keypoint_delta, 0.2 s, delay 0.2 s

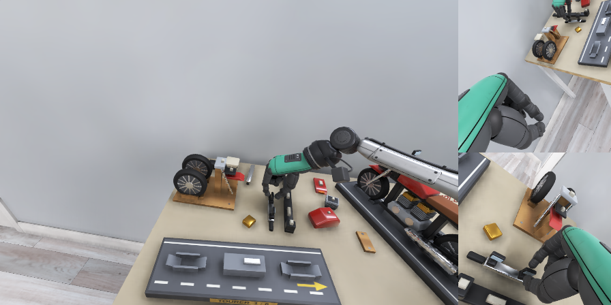R 147 381 398, -9 100 2, -96 -10 26, 3, tips 15 33 124, 16 60 125, 7 43 70, -10 41 62, -21 39 57. L -375 130 165, 0 100 -1, -65 0 -76, 0, tips 14 -35 124, 18 -50 125, 6 -43 74, -10 -40 66, -21 -39 59. Base. Camera 424, 4 54 84, 100 -7 0

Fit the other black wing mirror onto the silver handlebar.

R495482501508499498516502494t500503500i500497500m500500505r500499503l500500502 L500500500t500496500i499499500m500500501r500500501l500500500 B500500500
